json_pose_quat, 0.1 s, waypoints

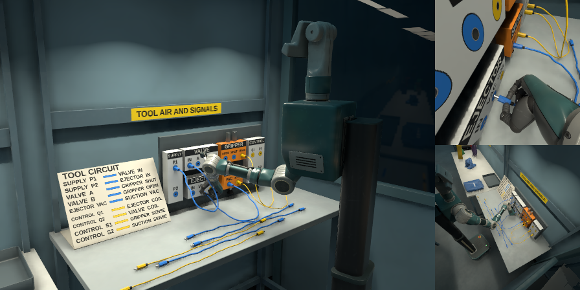R 652 -207 73, 56 15 -82, -26 -90 -34, 2, tips 19 34 106, 18 57 108, 7 45 62, -11 44 55, -22 42 50. Base. Camera -340 1050 661, 58 -79 -21, -81 -59 1
{"arm": {"position": [0.652, -0.207, 0.073], "rotation": [0.131, -0.937, 0.177, -0.272], "gripper": 0.002, "thumb": [0.019, 0.034, 0.106], "index": [0.018, 0.057, 0.108], "middle": [0.007, 0.045, 0.062], "ring": [-0.011, 0.044, 0.055], "little": [-0.022, 0.042, 0.050]}, "base": [0.000, 0.000, 0.000]}

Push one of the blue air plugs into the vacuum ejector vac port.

{"arm": {"position": [0.654, -0.211, 0.080], "rotation": [0.131, -0.936, 0.177, -0.273], "gripper": 0.000, "thumb": [0.020, 0.043, 0.102], "index": [0.020, 0.047, 0.102], "middle": [0.007, 0.045, 0.063], "ring": [-0.010, 0.043, 0.056]}, "base": [0.000, 0.000, -0.001]}
